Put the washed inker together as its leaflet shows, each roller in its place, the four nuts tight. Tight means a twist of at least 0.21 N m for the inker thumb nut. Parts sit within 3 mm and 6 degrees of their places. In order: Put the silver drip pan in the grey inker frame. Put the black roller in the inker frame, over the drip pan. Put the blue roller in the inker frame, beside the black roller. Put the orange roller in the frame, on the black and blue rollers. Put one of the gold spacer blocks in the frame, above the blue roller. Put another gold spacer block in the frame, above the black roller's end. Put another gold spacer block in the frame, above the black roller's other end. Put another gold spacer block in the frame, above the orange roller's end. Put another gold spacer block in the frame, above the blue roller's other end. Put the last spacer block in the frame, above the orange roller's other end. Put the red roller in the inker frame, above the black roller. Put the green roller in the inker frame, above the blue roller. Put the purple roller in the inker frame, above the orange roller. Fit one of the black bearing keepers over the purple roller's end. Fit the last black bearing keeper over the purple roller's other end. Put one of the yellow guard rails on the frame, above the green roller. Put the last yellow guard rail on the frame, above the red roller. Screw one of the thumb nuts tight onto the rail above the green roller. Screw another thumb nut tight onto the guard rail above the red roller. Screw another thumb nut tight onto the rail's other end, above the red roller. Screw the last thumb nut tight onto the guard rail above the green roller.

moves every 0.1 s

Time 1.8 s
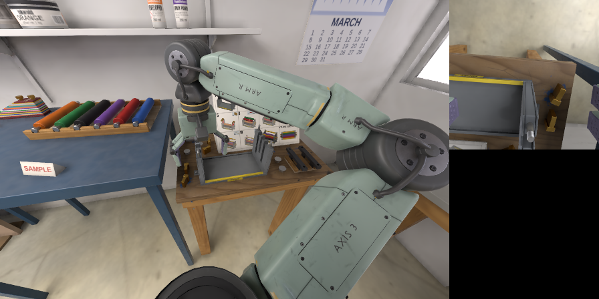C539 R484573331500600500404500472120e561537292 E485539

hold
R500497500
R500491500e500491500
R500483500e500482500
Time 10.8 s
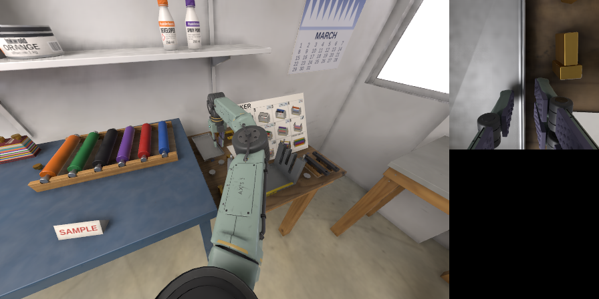C539 R491626418500600500590500545021e519564332 E485539

R500502500
hold
hold
R500500500500500500479
hold
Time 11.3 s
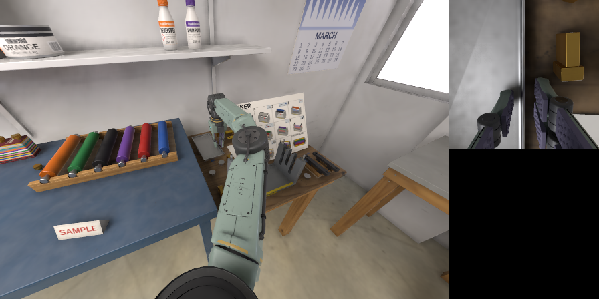C539 R491627418500600500590500545021e519564332 E485539

hold
hold
hold
hold
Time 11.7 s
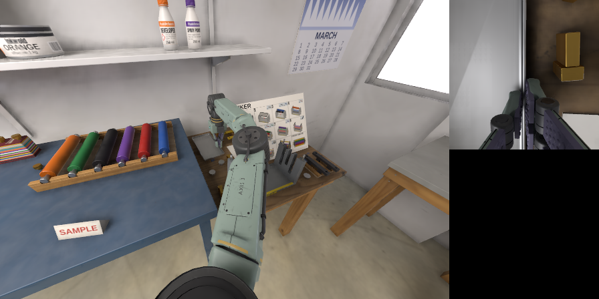C539 R491627418500600500590500545003e519564332 E485539

hold
hold
R500495500
R500486500
R500472500
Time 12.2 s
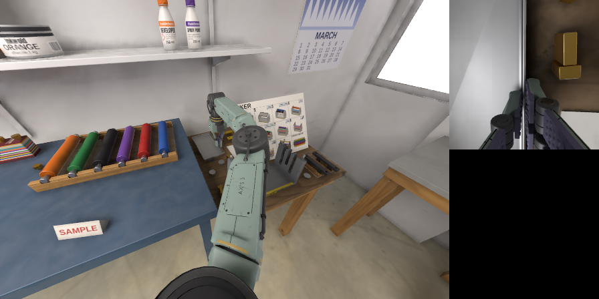C539 R491626418500600500590500545003e519563332 E485539

R499459500
R497453497
R494456492500501500500
R495459484501502499500
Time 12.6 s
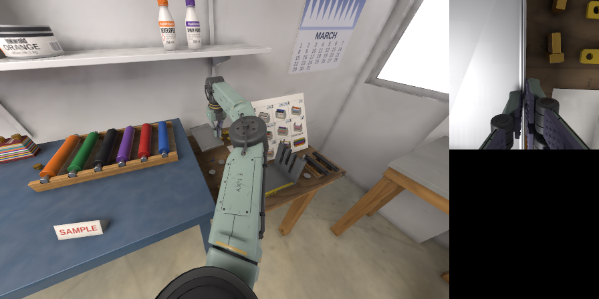C539 R489606416501600501590499544003e517555330 E485539

R499460474501501498500
R508461467501499499500
R516463465500495500500
R524468468499490500500e535483475
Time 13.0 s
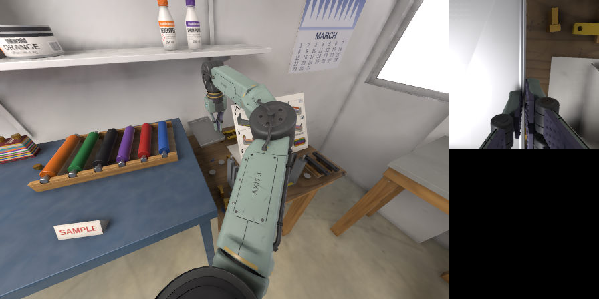C539 R491592406503600503589496545003e530542321 E485539

R529473471499485501500e534491478
R531478474498481501500
R532481476498477501500
R531486478498474501500
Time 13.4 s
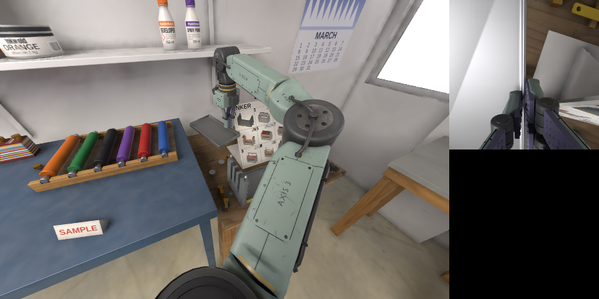C539 R503581394502600503576497565003e543538312 E485539

R531492481498472501500
R532496482499471501500
R531498483499471501500
R531499483499470501500
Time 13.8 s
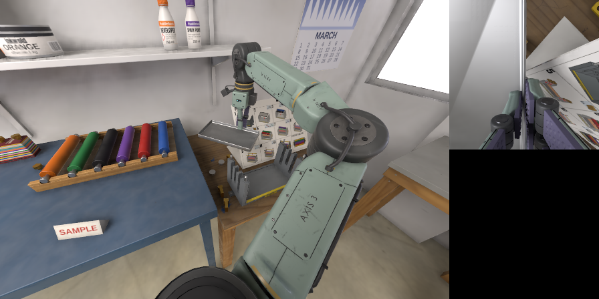C539 R517577385500600502542498591003e554539303 E485539

R531500484498470501500
R531500483498470500500
R531500482499470500500
R529503482499471500500e517503479
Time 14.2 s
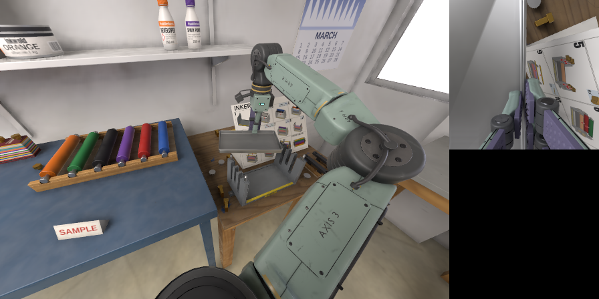C539 R530577378499600501499499600003e562543296 E485539

R528506483499473500500e515502479
R522510486499478499500
R515516490500486499500
R507520495500493500500
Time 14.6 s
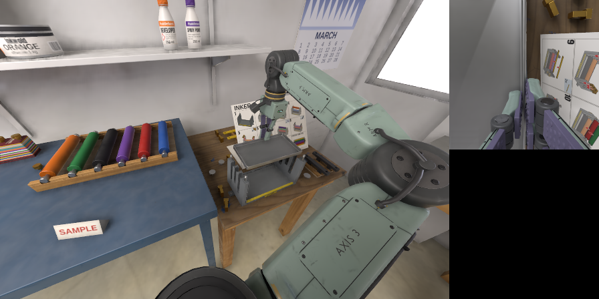C539 R541582371500600501462499592003e568545288 E485539

R502521498
R500516499499499500500
R501508500
R500501500
